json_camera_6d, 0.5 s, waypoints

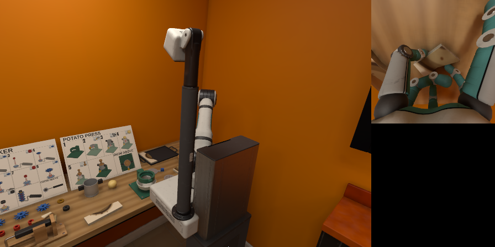R 132 235 1592, -5 94 34, 29 -31 91, 55, tips 0 -32 147, 112 -37 129, 22 29 148, -23 31 148, 20 6 93. Base. Camera 767, 5 -94 -34
{"arm": {"position": [0.132, 0.235, 1.592], "rotation": [-0.955, -0.148, 0.256, 0.290, -0.311, 0.905], "gripper": 0.055, "thumb": [0.000, -0.032, 0.147], "index": [0.112, -0.037, 0.129], "middle": [0.022, 0.029, 0.148], "ring": [-0.023, 0.031, 0.148], "little": [0.020, 0.006, 0.093]}, "base": [0.000, 0.000, 0.000]}

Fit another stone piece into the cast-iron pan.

{"arm": {"position": [0.132, 0.234, 1.592], "rotation": [-0.956, -0.142, 0.258, 0.290, -0.305, 0.907], "gripper": 0.032, "thumb": [0.000, -0.022, 0.143], "index": [0.112, -0.037, 0.129], "middle": [0.015, 0.020, 0.146], "ring": [-0.017, 0.023, 0.147], "little": [0.020, 0.007, 0.093]}, "base": [0.000, 0.000, 0.000]}
